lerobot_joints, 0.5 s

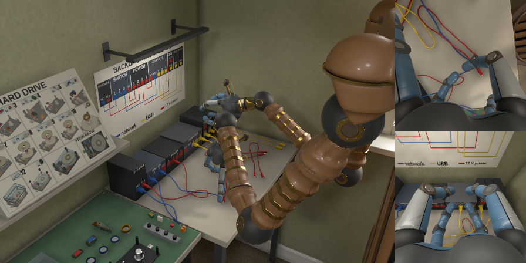R joints 87 -1 -78 121 9 -55 125, 754 -308 248, 92 -1 -40, -29 -70 -65, 43, tips 0 -31 179, 31 0 179, 0 32 179, -31 0 179. L joints 8 23 -53 101 23 -99 74, 572 -131 86, 11 -23 -97, -93 -38 -2, 17, tips 0 19 161, 144 0 159, 0 -17 160, -144 0 160. Torso joints 457. Base. Camera -13 1035 1011, 45 -74 -49, -85 -52 0
{"right_j1.pos": 86.8, "right_j2.pos": -0.8, "right_j3.pos": -77.5, "right_j4.pos": 121.0, "right_j5.pos": 9.4, "right_j6.pos": -54.7, "right_j7.pos": 125.4, "right_grip.pos": 22, "right_thumb_x.pos": 0.0, "right_thumb_y.pos": -31.1, "right_thumb_z.pos": 178.8, "right_index_x.pos": 30.8, "right_index_y.pos": -0.4, "right_index_z.pos": 179.2, "right_middle_x.pos": -0.2, "right_middle_y.pos": 31.8, "right_middle_z.pos": 179.2, "right_ring_x.pos": -31.2, "right_ring_y.pos": -0.2, "right_ring_z.pos": 179.0, "left_j1.pos": 7.6, "left_j2.pos": 22.6, "left_j3.pos": -52.8, "left_j4.pos": 100.8, "left_j5.pos": 22.8, "left_j6.pos": -98.8, "left_j7.pos": 74.0, "left_grip.pos": 9, "left_thumb_x.pos": 0.0, "left_thumb_y.pos": 19.3, "left_thumb_z.pos": 161.0, "left_index_x.pos": 144.2, "left_index_y.pos": 0.0, "left_index_z.pos": 159.2, "left_middle_x.pos": 0.2, "left_middle_y.pos": -17.5, "left_middle_z.pos": 160.2, "left_ring_x.pos": -143.5, "left_ring_y.pos": 0.1, "left_ring_z.pos": 159.9, "t1.pos": 456.7, "forward.pos": 0.0, "left.pos": 0.0, "turn_left.pos": 0.0}

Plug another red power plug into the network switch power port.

{"right_j1.pos": 86.7, "right_j2.pos": -0.6, "right_j3.pos": -77.6, "right_j4.pos": 120.8, "right_j5.pos": 9.3, "right_j6.pos": -54.6, "right_j7.pos": 125.7, "right_grip.pos": 22, "right_thumb_x.pos": 0.0, "right_thumb_y.pos": -30.6, "right_thumb_z.pos": 178.8, "right_index_x.pos": 30.8, "right_index_y.pos": -0.4, "right_index_z.pos": 179.1, "right_middle_x.pos": -0.2, "right_middle_y.pos": 31.7, "right_middle_z.pos": 179.3, "right_ring_x.pos": -30.9, "right_ring_y.pos": -0.2, "right_ring_z.pos": 178.8, "left_j1.pos": 20.0, "left_j2.pos": 12.7, "left_j3.pos": -55.6, "left_j4.pos": 108.5, "left_j5.pos": 15.8, "left_j6.pos": -104.2, "left_j7.pos": 59.0, "left_grip.pos": 11, "left_thumb_x.pos": 0.0, "left_thumb_y.pos": 20.3, "left_thumb_z.pos": 163.0, "left_index_x.pos": 146.2, "left_index_y.pos": 0.0, "left_index_z.pos": 157.2, "left_middle_x.pos": 0.2, "left_middle_y.pos": -20.5, "left_middle_z.pos": 163.2, "left_ring_x.pos": -146.5, "left_ring_y.pos": 0.1, "left_ring_z.pos": 156.9, "t1.pos": 456.9, "forward.pos": 0.0, "left.pos": 0.0, "turn_left.pos": 0.0}
